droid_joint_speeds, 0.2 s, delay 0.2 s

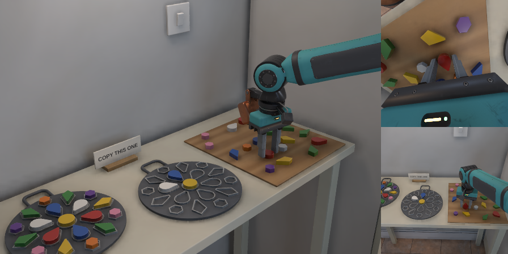R joints -19 -1 110 0 71 30, 605 187 25, 0 0 -100, 19 98 0, 37. Camera -45 1062 597, 67 -61 -42, -68 -74 -2

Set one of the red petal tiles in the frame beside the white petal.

[0.00, -0.01, -0.05, 0.00, 0.07, 0.00, 1.00]
